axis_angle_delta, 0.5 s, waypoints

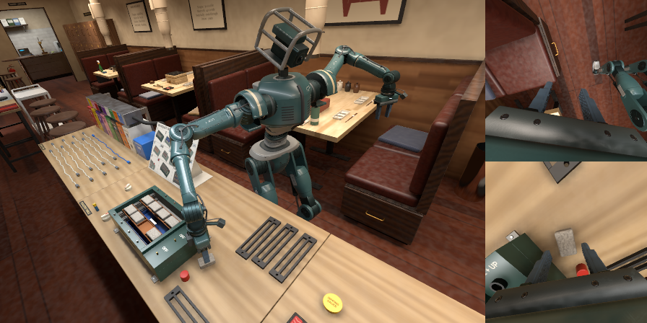R 316 -622 62, 0 -1 -100, 99 -12 0, 58. L 222 536 239, -1 1 -100, -26 -97 0, 52. Base. Camera 914 -737 814, -74 40 -54, 52 85 -9

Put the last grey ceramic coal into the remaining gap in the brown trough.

right position: 0.1 0.0 -3.5; rotation: 0.89 0.44 0.09 0.6
left position: 0.0 0.0 0.0
base: 0.0 0.0 0.0
